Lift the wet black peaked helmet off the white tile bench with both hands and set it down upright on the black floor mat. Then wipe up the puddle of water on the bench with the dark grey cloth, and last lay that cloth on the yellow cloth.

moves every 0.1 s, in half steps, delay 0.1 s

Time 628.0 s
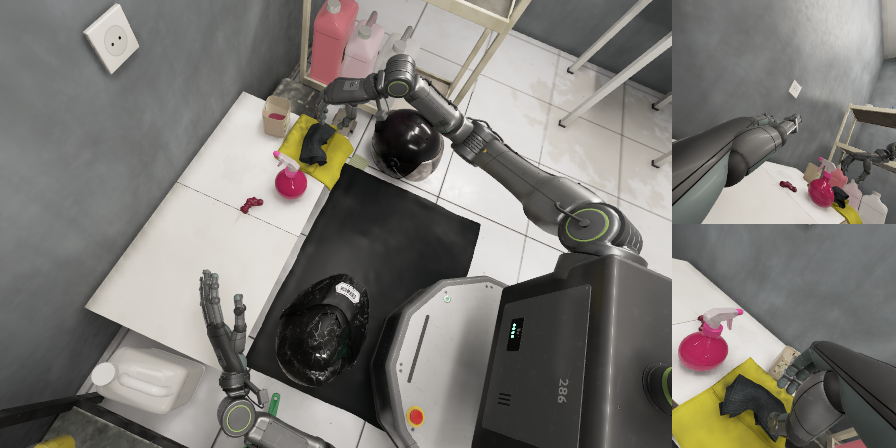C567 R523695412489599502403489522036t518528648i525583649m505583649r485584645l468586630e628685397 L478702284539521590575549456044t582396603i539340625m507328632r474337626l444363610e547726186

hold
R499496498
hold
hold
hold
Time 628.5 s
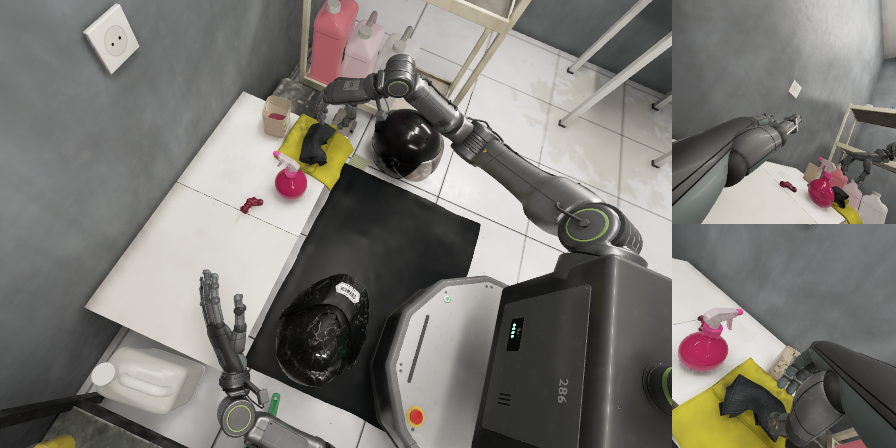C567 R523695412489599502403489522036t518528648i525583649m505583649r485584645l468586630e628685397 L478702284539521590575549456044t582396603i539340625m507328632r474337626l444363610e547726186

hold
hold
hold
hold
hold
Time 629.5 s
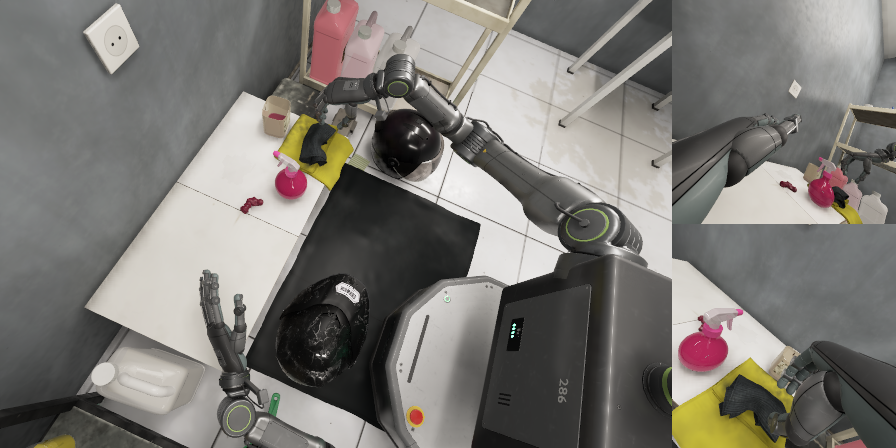C567 R523695412489599502403489522036t518528648i525583649m505583649r485584645l468586630e628685397 L478702284539521590575549456044t582396603i539340625m507328632r474337626l444363610e547726186

done
